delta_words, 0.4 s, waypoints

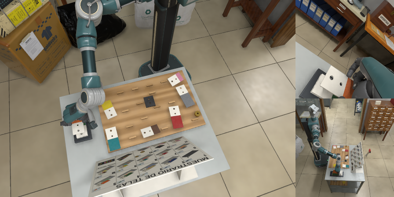R -287 869 284, -3 100 0, -97 -3 -25, 28, tips 16 19 107, 16 78 108, 6 45 63, -10 43 56, -22 42 51. Base. Camera 946, 3 90 43, 100 -3 0

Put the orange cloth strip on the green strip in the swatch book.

R down 4 close 15t500511497i502488496r500500500l500500500 B500500500
